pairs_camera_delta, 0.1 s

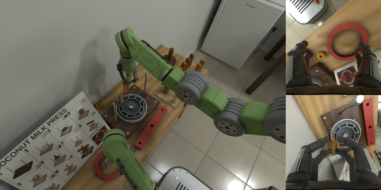R -74 -80 895, -5 53 85, 56 72 -42, 18, tips 19 -17 147, 18 17 146, -18 11 144, -18 -10 144. L -111 301 828, -5 54 84, -96 21 -19, 126, tips 18 74 147, 18 -74 146, -18 -74 147, -18 74 146. Base. Camera 928, 5 -54 -84

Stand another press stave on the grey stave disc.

R: position x=-4 y=+27 z=+15 rotation rx=-0.1 ry=-0.1 rz=+0.2 grip=-1 thumb thumb_x=+0 thumb_y=+0 thumb_z=+1 index index_x=+0 index_y=-1 index_z=-1 middle middle_x=+0 middle_y=-16 middle_z=-8 ring ring_x=+0 ring_y=+16 ring_z=-8 | L: position x=+0 y=+0 z=+0 thumb thumb_x=+0 thumb_y=+0 thumb_z=+0 index index_x=+0 index_y=+0 index_z=+0 middle middle_x=+0 middle_y=+0 middle_z=-1 ring ring_x=+0 ring_y=+0 ring_z=+0 | base forward=+0 left=+0 turn_left=+0.0
